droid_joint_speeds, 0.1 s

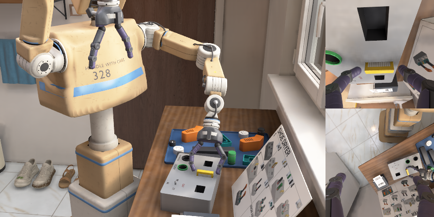R joints 164 4 -143 80 -85 77 41, 342 -226 1364, 0 0 -100, 0 100 0, 126, tips 0 -74 146, 0 74 147. L joints 78 16 -101 70 -38 2 -13, 506 38 936, 23 -52 -82, 91 41 0, 71, tips 0 43 146, 0 -44 146. Torso joints 605. Base. Camera 1117 -924 1626, -60 71 -38, 77 64 -1

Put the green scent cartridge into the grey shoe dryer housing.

[0.00, 0.00, 0.00, 0.00, 0.00, 0.00, 0.00, 0.00, 0.000, 0.000, 0.000, 0.000, 0.000, 0.000, 0.30, 0.37, 0.03, 0.47, -0.47, -0.07, 0.21, 0.56, 0.000, 0.000, 0.000, 0.000, 0.000, 0.000, 0.000, 0.000, 0.000, 0.00]
